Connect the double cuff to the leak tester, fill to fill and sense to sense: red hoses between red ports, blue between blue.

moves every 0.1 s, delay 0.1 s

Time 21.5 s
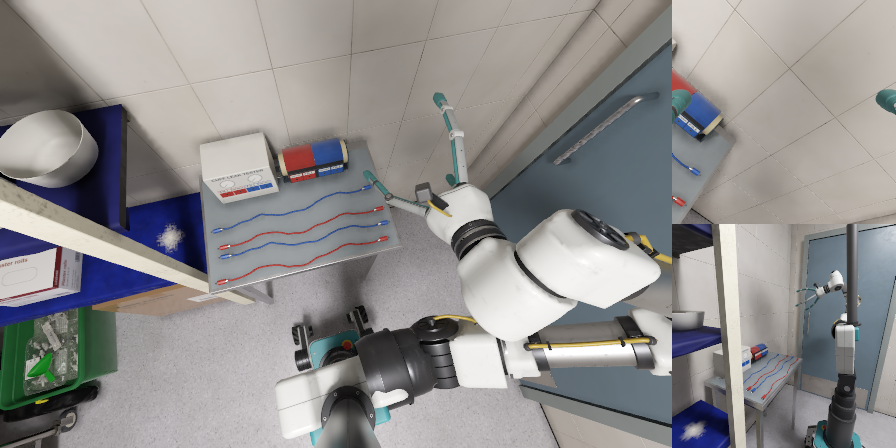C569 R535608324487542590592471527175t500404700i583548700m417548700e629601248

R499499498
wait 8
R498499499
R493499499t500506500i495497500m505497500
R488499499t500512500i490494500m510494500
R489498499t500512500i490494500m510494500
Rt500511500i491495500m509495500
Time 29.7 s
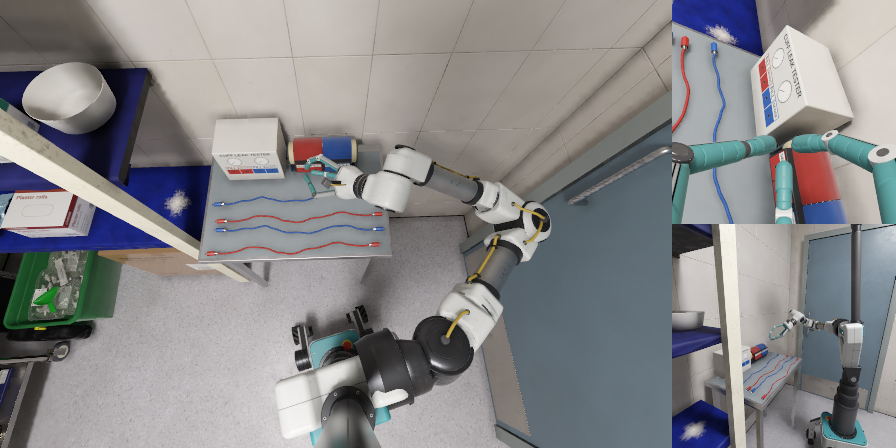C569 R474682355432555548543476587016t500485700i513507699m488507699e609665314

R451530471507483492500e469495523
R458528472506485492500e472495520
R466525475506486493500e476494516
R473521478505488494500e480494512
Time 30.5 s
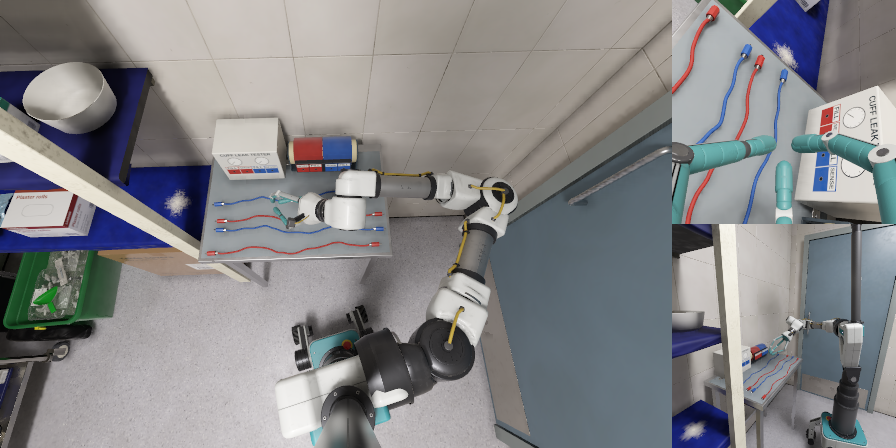C569 R454697341428560536513461591016t500485700i513507699m488507699e594661325

R497501497500499499500
R499499498
hold
hold
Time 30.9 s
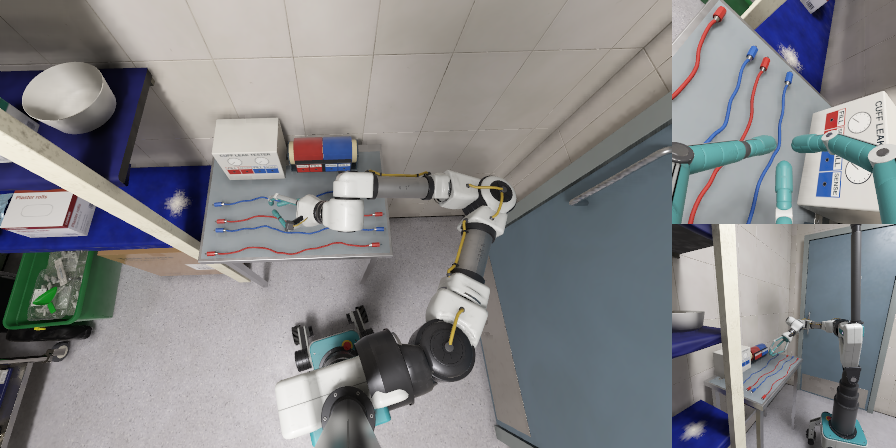C569 R453698340429560535511460591016t500485700i513507699m488507699e592661326

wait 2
R493502501500499501500
R485507505501497501500
R471514510501494502500
R460520515501491502500
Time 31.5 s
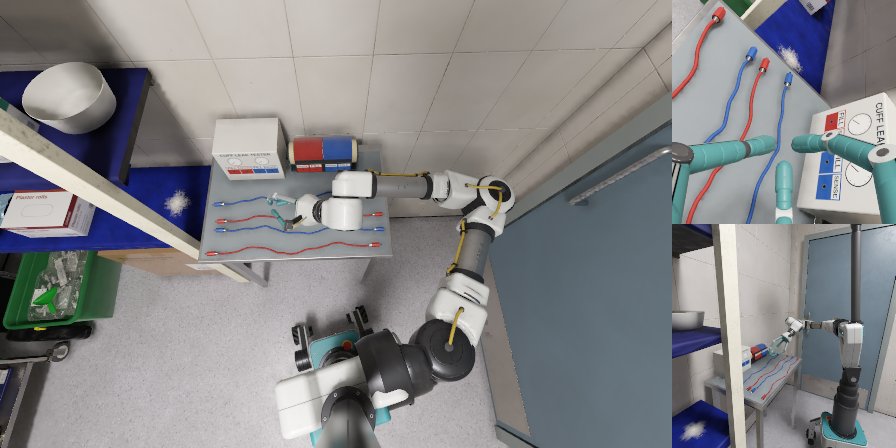C569 R451698341428560535511460591016t500485700i513507699m488507699e591662326

R451524518501489503500
R447526520501488504500
R447527520501488504500
R449525520501488504500
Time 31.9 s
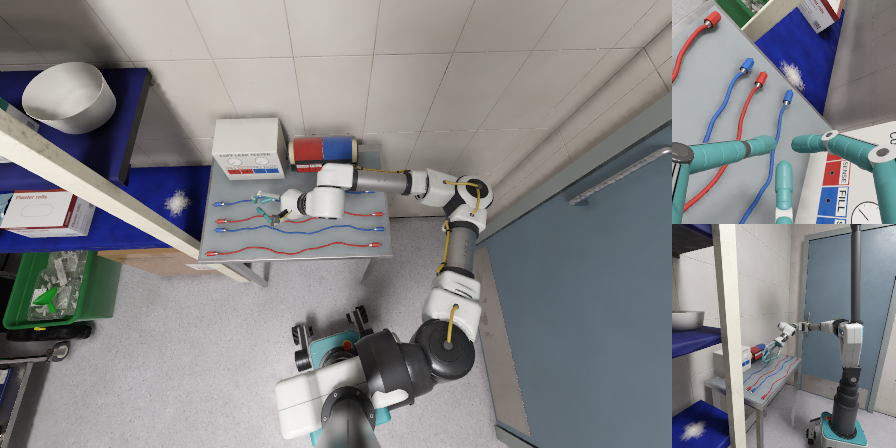C569 R436706346423558526501460592016t500485700i513507699m487507699e581667330

R451524520502489504500
R453523519502489505500
R455523518502489505500
R458521517502489504500
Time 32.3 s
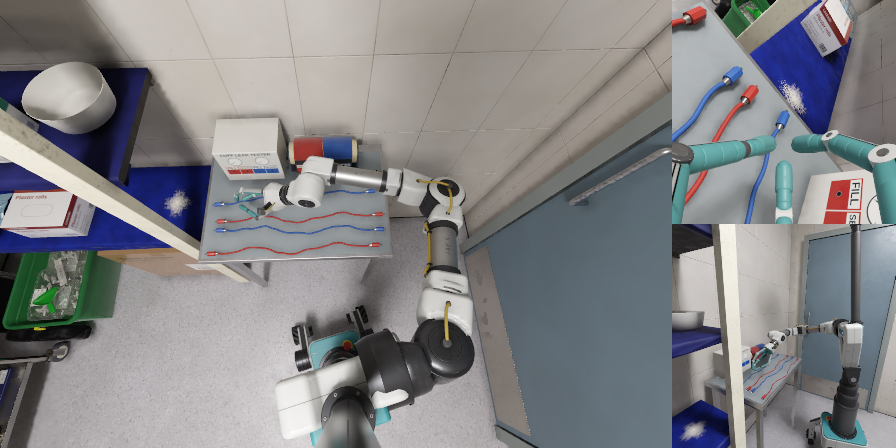C569 R417716353417553514488458590016t500485700i513507699m487507699e564677332

R466516513501491503500
R475511509501494503500
R486506504501497502500
hold
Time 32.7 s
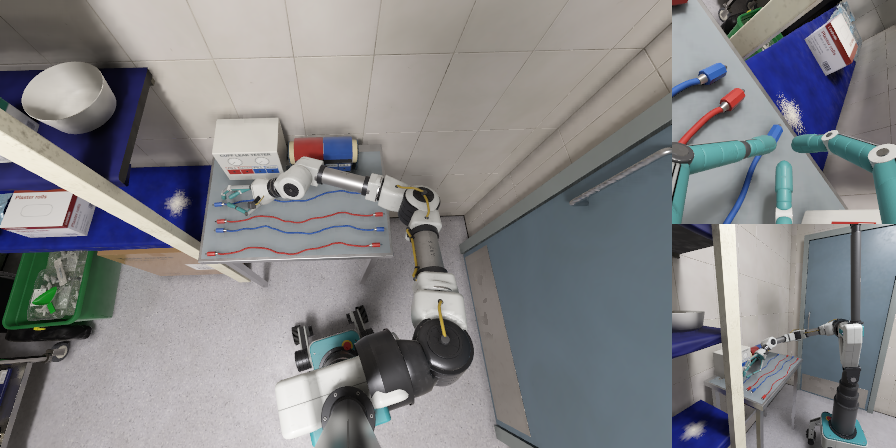C569 R407721357414551506481458589016t500485700i513507699m487507699e556684331

hold
hold
hold
hold
hold
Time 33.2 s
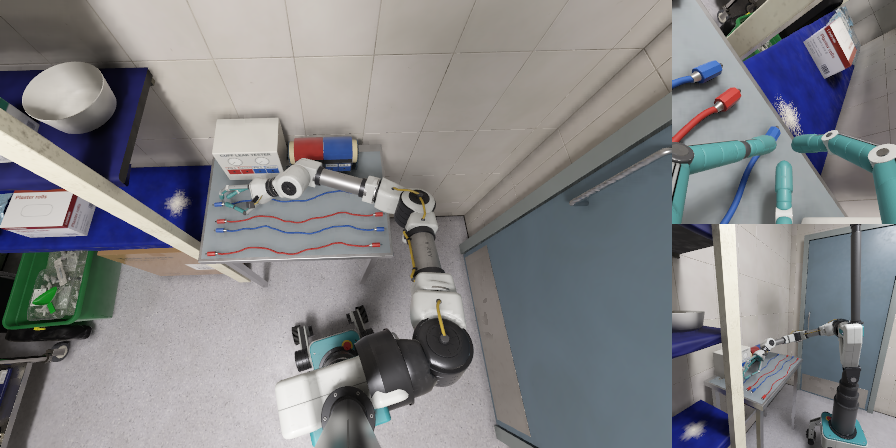C569 R405722358413550506481457588016t500485700i513507699m487507699e554686331

R500499499
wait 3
R501507500500502500500t500497500i503502500m497502500
R503514502500504500500t500496500
R503520502500505500500t500497500
R502520502
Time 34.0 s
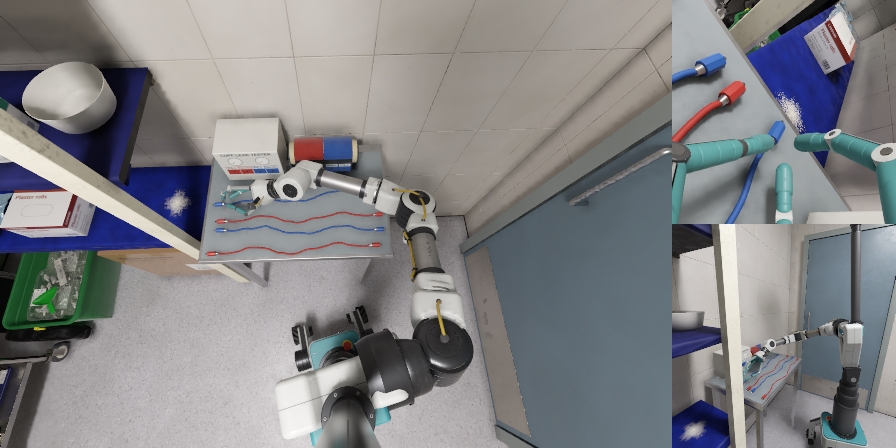C569 R406725359414550508483457589022t500482700i515509699m485509699e555686330

R500518500
R500515498
R500509489
R500503479e504494501
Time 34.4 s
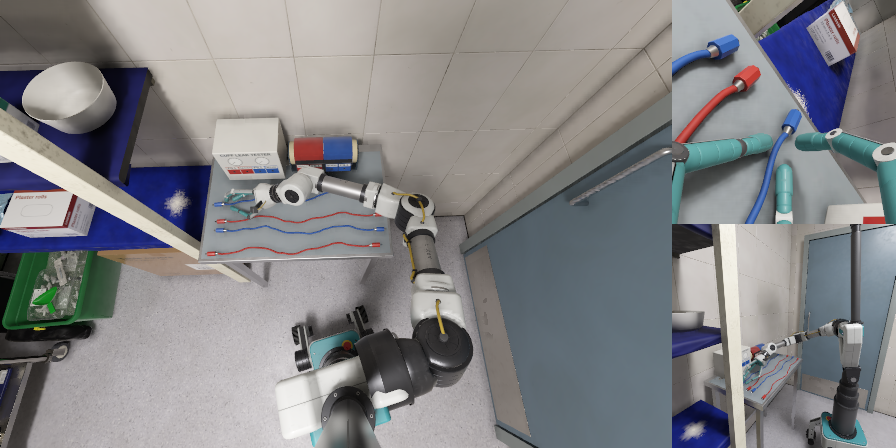C569 R406731359414549510485457589023t500482700i515509699m485509699e555690329

R500501471e506489503
R500500470m498499500e505489503
R500500478t500497500m498498500e504494502
R500498487e502497501
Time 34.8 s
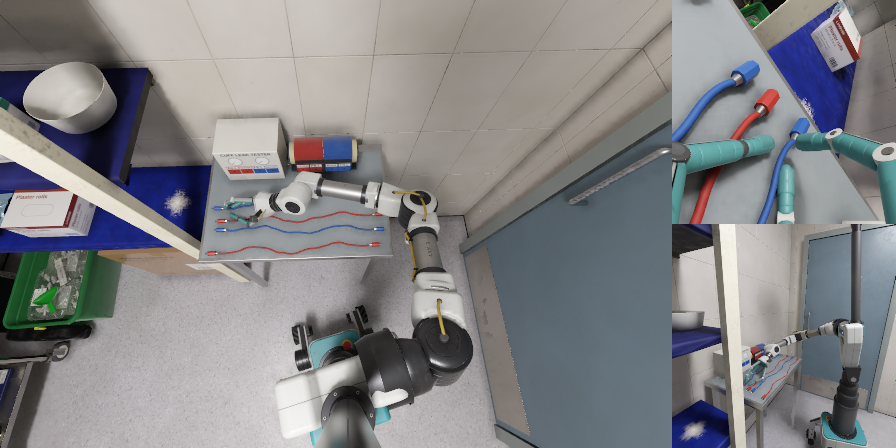C569 R406732351414549510486456589023t500484699i515509699m485511699e557686331

R500493494t500496501e501498501
R499488498t500501501i498499500m501497500
R498480501500497499500t500506498i492495497m508495497
R497476504500494500500t500523491i472484488m528485488
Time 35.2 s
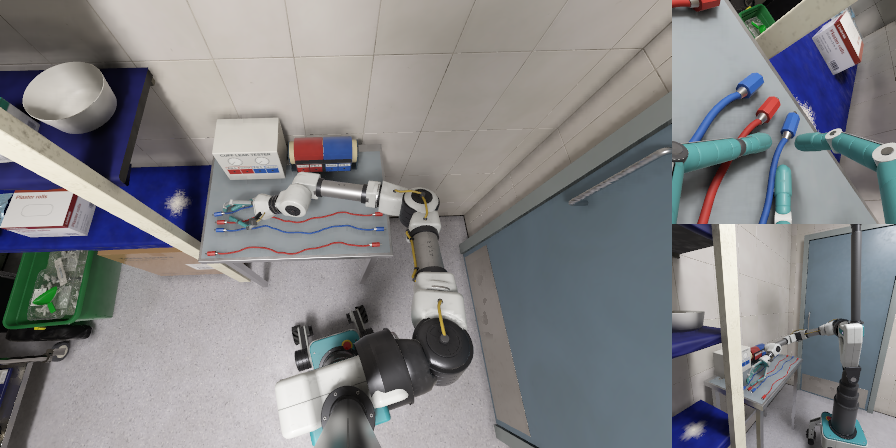C569 R406729350414550509485457589019t500484699i513508699m486507699e557684331

R497477506500492500500t500502500i500500501m500501501
R497482506500492500500t500504500i495497499m505497499
R497488503t500493504i509506504m492505504
Ri506504502m495503502
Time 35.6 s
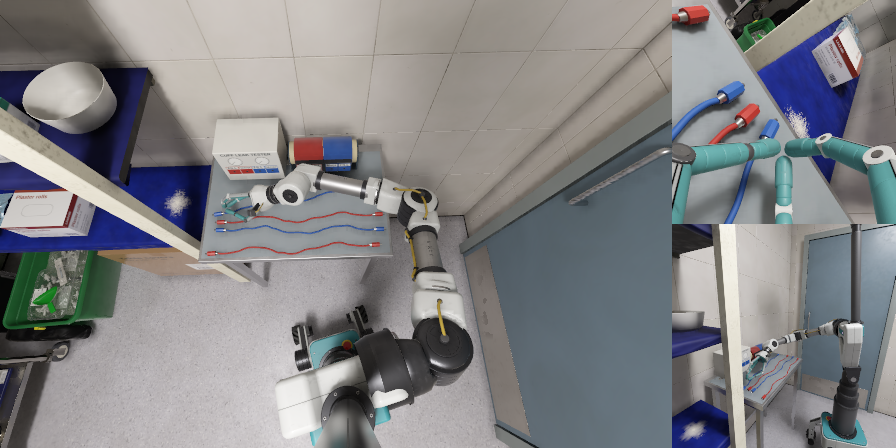C569 R406723351413550502477457587002t500491697i505503697m494503697e556685331

R499498499t500494502
hold
hold
hold
R495506498500496500500
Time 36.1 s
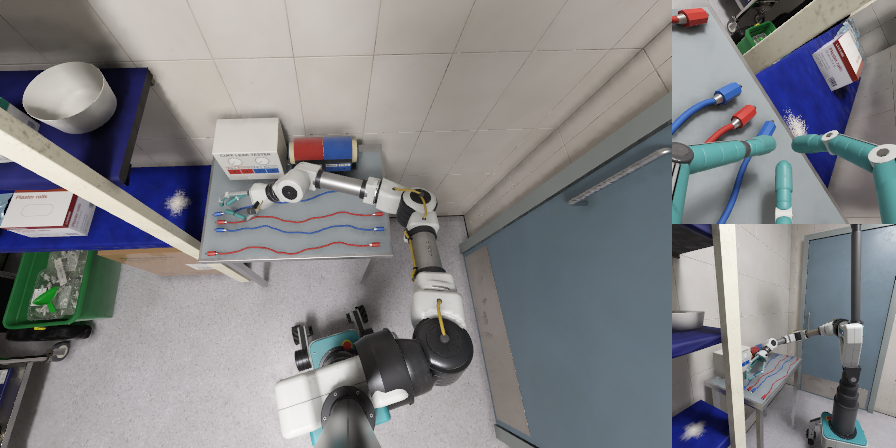C569 R406722351413550501476457587016t500485700i512507699m488507699e555685331

R489514497500493500500
R485522496500491500500
R484523496501492500500
R486519496501494500500
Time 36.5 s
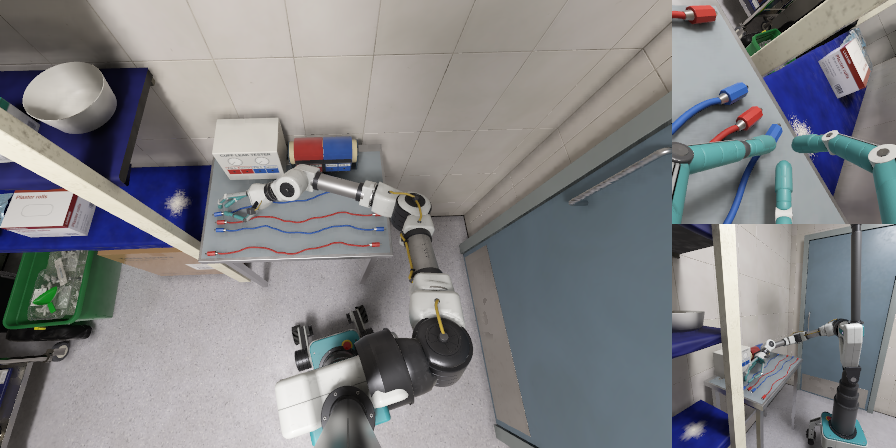C569 R403726351414550496471457585016t500485700i512507699m488507699e551690329

R489513497
R491508497
R493504497
R495502498
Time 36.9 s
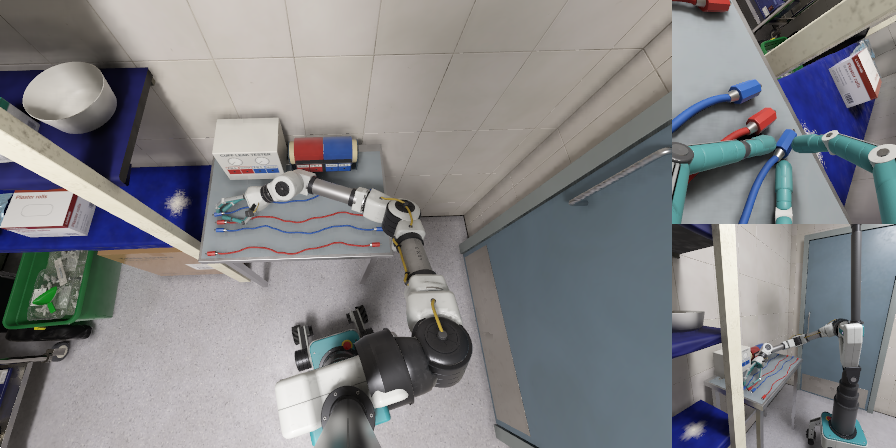C569 R399732350414550491466456583016t500486699i512507699m488507699e545695327

Rt500502500i498499500m501499500
R498503499t500504500i496498500m503497500
hold
R499503499t500498500i496497500m498500500
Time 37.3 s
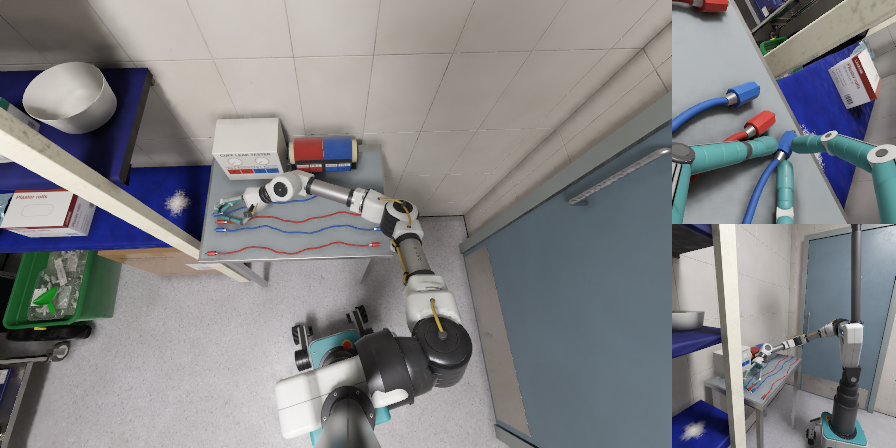C569 R398732350414550491466456583011t500489699i510506699m490508699e545695327

R499503499t500501500i499499500m500498500
Rt500506498i491495496m508494497
hold
hold
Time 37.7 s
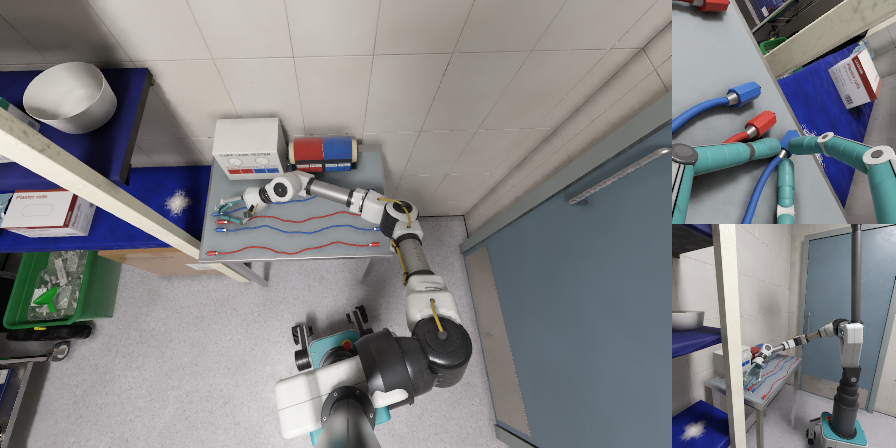C569 R398733350414550491466456583008t500491698i509505699m492507699e544696327

hold
R500499499
R501494499
R502487499
R503479500500500500500
R504473500
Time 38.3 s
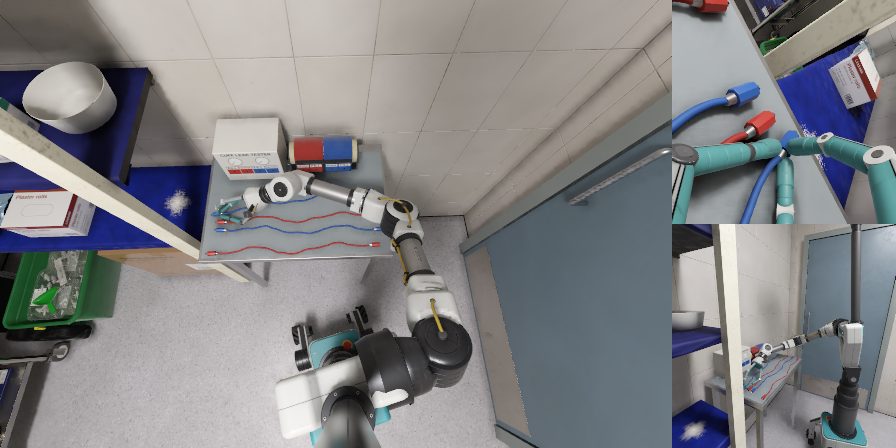C569 R398731349414550491466457584007t500491698i508505699m491506699e545695327

R504472500
R503478499
Rm507495497
hold
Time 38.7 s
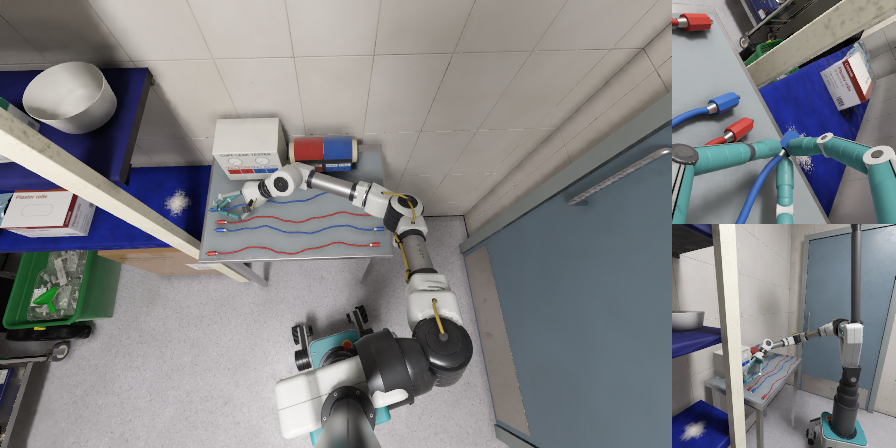C569 R400723350414550491466456584007t500491698i508505698m491506699e547690329

hold
hold
R501499500500503500500
R503499500500506500500
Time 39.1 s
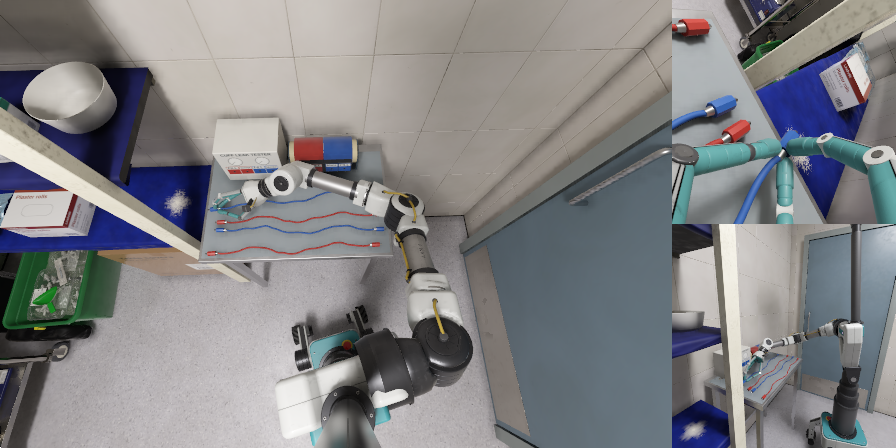C569 R400722350414550492467457584007t500490698i508505698m491506699e548689330

R506499499500511500500
R508499498500516500500
R510498498500519500500e517470510
R511497498500521500500e513468510
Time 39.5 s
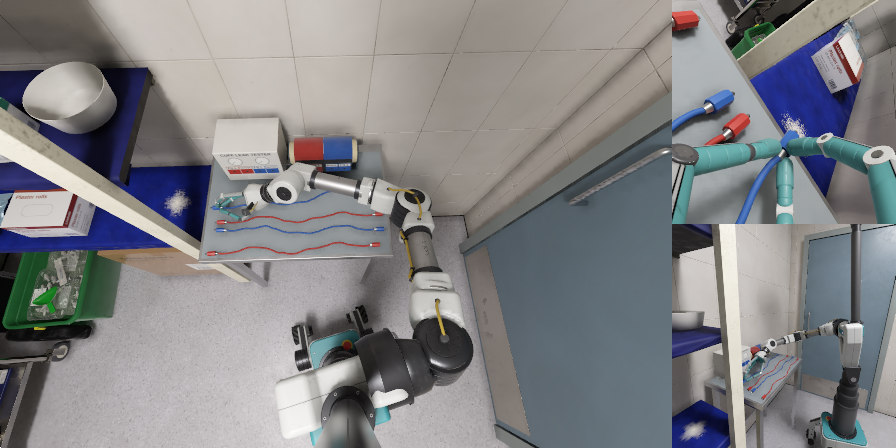C569 R402722351413550504479457587007t500490698i508505698m491506699e552686331

R512498498500521499500
R512498499500522500500
R512497501500523500500
R513497503500523500500
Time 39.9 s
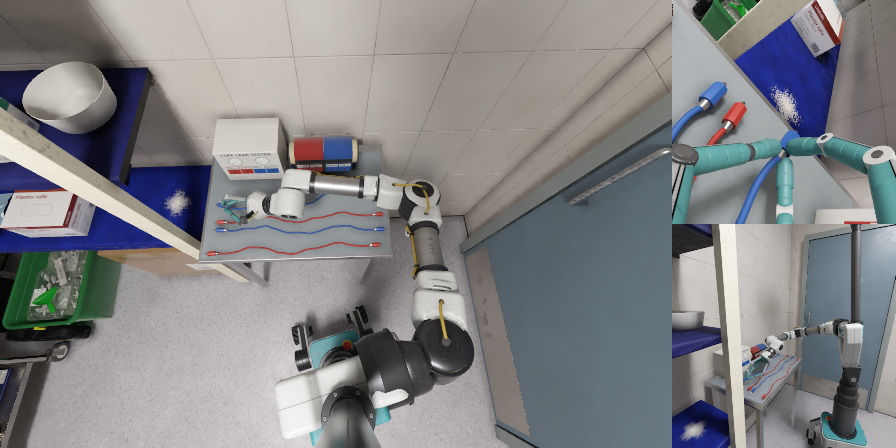C569 R406722352417550524500456590007t500490698i508505698m491506699e555678333

R513495504500523500500
R514495503500523500500
R514495502500524500500
R513496502501524500500
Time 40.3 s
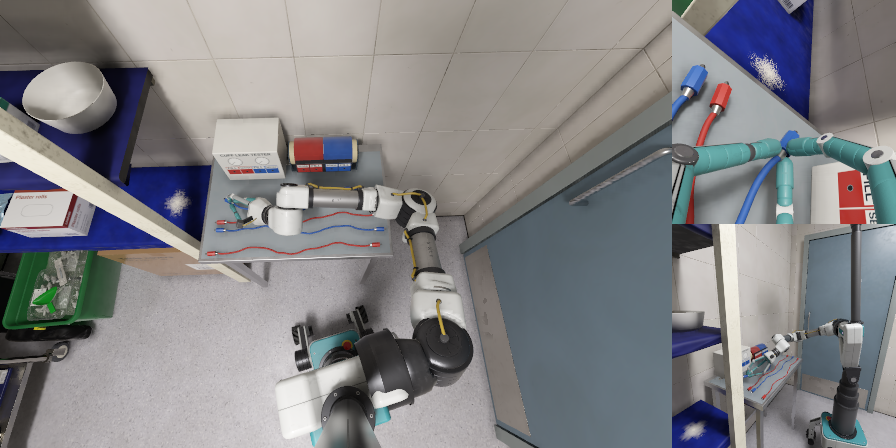C569 R412721354426550545524457587007t500490698i508505698m491506699e555686331

R513496502501523500500
R513495502501523500500e479507497
R514495502500523500500e477483506
R514495503500523500500e473464512
